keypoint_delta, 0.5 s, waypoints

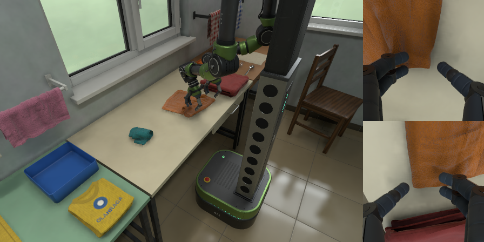R 179 762 1249, -11 99 7, -79 -13 59, 44, tips 0 -30 145, 12 31 147, -12 32 147. L 49 762 1105, -8 99 8, 69 11 -72, 42, tips 0 30 145, 12 -30 146, -12 -30 146. Base. Camera 979, -2 62 78, 100 3 0

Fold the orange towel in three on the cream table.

R509504493505501499495500500t500498500i500500500m500499500 L511505491499500499498497510t500501501i500500501m500500501 B500500500
